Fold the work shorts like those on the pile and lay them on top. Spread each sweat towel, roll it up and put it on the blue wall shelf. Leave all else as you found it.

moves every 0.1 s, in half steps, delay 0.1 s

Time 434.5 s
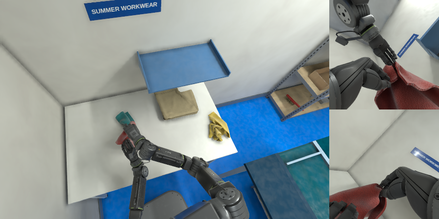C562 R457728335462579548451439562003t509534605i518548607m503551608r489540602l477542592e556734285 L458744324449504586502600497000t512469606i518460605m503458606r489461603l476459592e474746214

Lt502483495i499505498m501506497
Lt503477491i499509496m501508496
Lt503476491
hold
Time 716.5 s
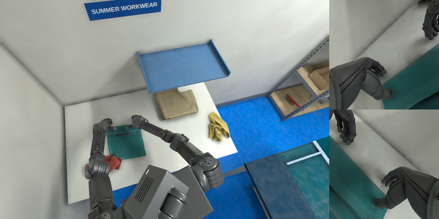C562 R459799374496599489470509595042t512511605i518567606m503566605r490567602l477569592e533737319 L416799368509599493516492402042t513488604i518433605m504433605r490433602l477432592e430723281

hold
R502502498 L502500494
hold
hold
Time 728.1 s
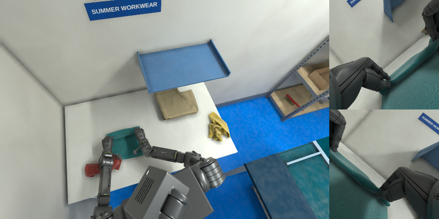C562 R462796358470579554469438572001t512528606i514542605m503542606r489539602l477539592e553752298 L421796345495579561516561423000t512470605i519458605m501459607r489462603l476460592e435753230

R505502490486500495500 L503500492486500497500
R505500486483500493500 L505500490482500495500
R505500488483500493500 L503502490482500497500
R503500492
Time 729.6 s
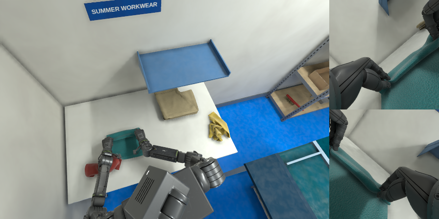C562 R464797354475588540465454581003t513528605i517542605m503544605r489544603l475545593e555752299 L422797342498588547518546413001t511471605i519458606m502456606r489456603l475454593e427749229

R503502492479500491500t500483499i501524501m500521500r500522499l501524499 L503502490480500495500t501518499i500475500m501480499r499476500
R503502492479500491500t500484500i501523498m500515500r501513499l502514498 L503500492478500496500t500517500i499481498m501485499r501488499
R503500492481500491500t500492500i501511498r502505499l502506499 L503502492478500496500t500508500i499492499m501491500r501495499l501493499
R505500492481500491500i500502499 L503500492478500496500e463478517
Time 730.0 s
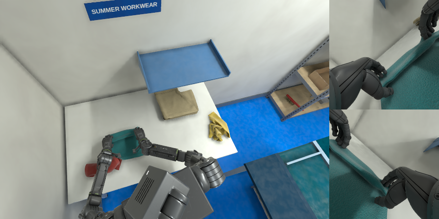C562 R464798353480593529463465586041t513514604i518569605m503566606r489566603l476568592e554751300 L422798340500593536519535408040t512487604i518433606m503435605r489434603l476434592e421746231

R505500492479500491500t500496500 L503500490478500496500m500498500e465478519
R505500492479500491500 L503500490478500496500t500502500
R503500492479500491500 L501498490478500496500
R503498492479498491500 L503498492480500495500
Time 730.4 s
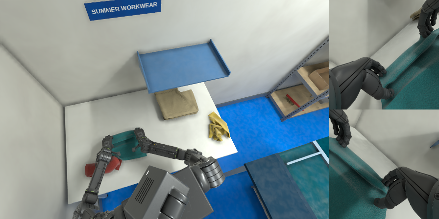C562 R465798351485597518462477589043t513511604i518567605m503567606r490567602l477569592e554751302 L423798338502597524520523405042t513488604i518433606m503433605r489433602l477431592e416743233

R503498492479498491500 L503498492480500495500
R504498494479500491500t499500500 L504496494480500495500t500499500
R502498496479500491500t500501500e488488523 L502496496478500496500t500499500
R502496498481500491500t500502500m500500499 L502494498478502496500
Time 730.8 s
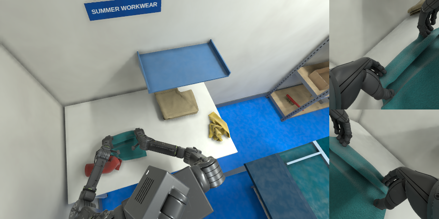C562 R466798350489599507460490591044t512510604i518567605m503567606r490567602l477569592e553750305 L423798337505599512520511403043t513488604i518433606m503433605r489433602l477431592e414740236

R502490500485500493500 L502490500484500497500
R502482500i500499500m501499499 L502482500490500499500
R502472500494500496500 L502472500494500498500
R500464500494500498500 L502462500494500498500
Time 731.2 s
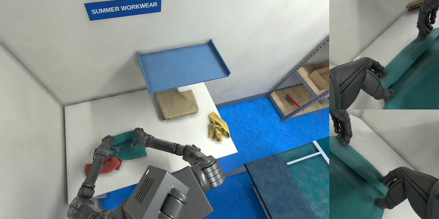C562 R466796350493600500460497592042t513512604i518567605m504567604r490567602l477569592e552748307 L423796337506600504520503402042t513488604i518433606m503433605r489433602l477431592e412739239

R498460506492500497500m500500501 L500460506492500499500
R497460512492500497500 L497460514490500499500
R494468523492500497500 L494468525490500499500
R492476531494500496500 L492476531490500499500
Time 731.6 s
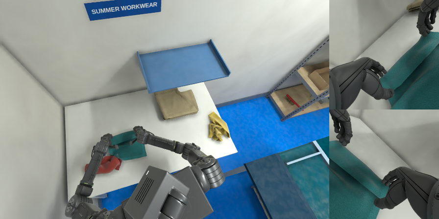C562 R465790351495600495460502592042t513512604i518566605m504567605r490567602l477569592e550747310 L422790339507600499520498402042t513488604i518433606m503433605r489433602l477431592e411736242

R492484533494500498500 L494484530492500499500
R494490527 L494490527494500498500
hold
hold
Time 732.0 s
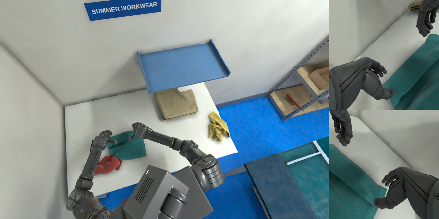C562 R464788356495600493460505592042t513512604i518566605m504567605r490567602l477569592e547745313 L421788343508600495520493402042t513488604i518433606m503433605r489433602l477431592e411735248

hold
hold
R498502506500500498500 L500502504
R497508512498500498500 L499510508498498500500
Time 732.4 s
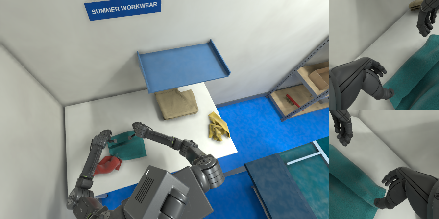C562 R464788356496600493460505592042t513512604i518566605m504567605r490567602l477569592e547745313 L421788343508600495520493402042t513488604i518433606m503433605r489433602l477431592e411735249

R493516519496502498500 L497518514496498500500
R492522523494502498500 L497524518494496498500
R492528523492504497500 L499528518494496498500
R494530523492504497500 L499532516494494498500
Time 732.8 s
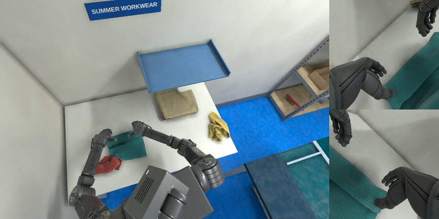C562 R462792360497599489461509592042t513512604i518566605m504567605r490567602l477569592e543743314 L420792346509599492522490403042t513488604i518433606m503433605r489433602l477431592e414735253

R495534516492504497500 L499534512494494498500
R497536510494504498500 L501536508494494500500
R498532506496502498500 L500530504
R500526502 L502524500
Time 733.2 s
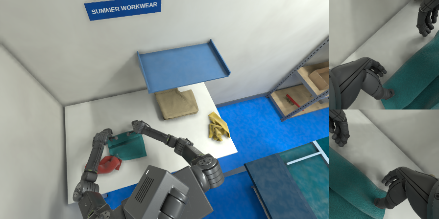C562 R461797362498599485463513592042t513512604i518566605m504567605r490567602l477569592e539742315 L420798348510599489525487404042t513488604i518433606m503433605r489433602l477431592e417735257

L500514498500500500500
L502506498
R502502498
hold
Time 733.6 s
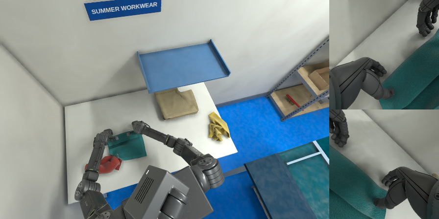C562 R461799362499599485463514592042t513512604i518566605m504567605r490567602l477569592e538742314 L420800348510599489525486404042t513488604i518433606m503433605r489433602l477431592e418736257

hold
R502500498
R504500496t500505500i500495500m500495500r500495500l500497500 L502498496t500495500i500505500m500505500r500505500l500505500
R505498492 L503498490
R505498488t500505500i500495500m499495500r500495500l500497500 L503498488i500506500m500505500r500505500l500505500
R505498488t500504500i500495500m499495500r500495500l500497500 L505498488t500496500i500506500m500505500r500506500l500505500
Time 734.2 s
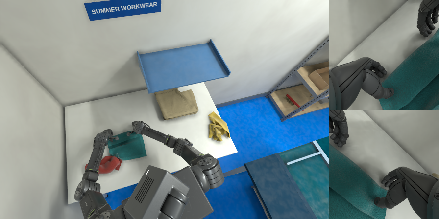C562 R462799362499599485463514592035t513515604i518562605m504562605r490563602l477566592e539743314 L420799347510599489525486404035t513485604i518438606m503437605r489437602l476436592e417736256

R505498490t500504500i500495500m500495500r500494500l500496500 L503498490t500496500i500506500m500505500r500506500l500505500
R505498492t500503500i500495500m500494500r500494500 L503498490t500497500i500506500m500505500r500506500l500505500
R505498492t500503500i500495500m500494500r500494500l500496500 L503498490t500497500i500506500m500505500r500506500l501505500
R505498490t500503500i500495500m500494500r500494500l500496500 L503498490t500497500i500507500m500505500r500506500l501505500
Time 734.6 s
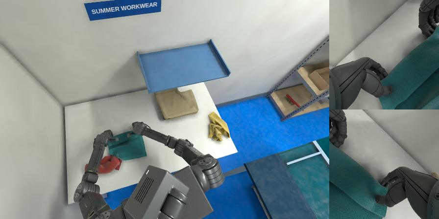C562 R462799360499599485463514592023t513520604i518556605m503556606r490556602l476562592e540743313 L421799346510599489525487404023t513480604i518445606m503443605r489444602l476442592e417736255

R505498490t500503500i500495500m500494500r500494500l500495500 L503498490t500496500i500507499m500505500r500506500l500505500
R503498490t500503501i500494500m500494500r500494500l501494500 L503498490i500507499m500505500r500506500l500505500
R503498492t499503501i500494500m500494500r500494500l501494500 L503498492t499495500i500507500m500505500r500506500l500505500
R504498494t499504500i500494499m500494499r500494500l500494500 L503498492t499495500m500505500r500506499l500505500
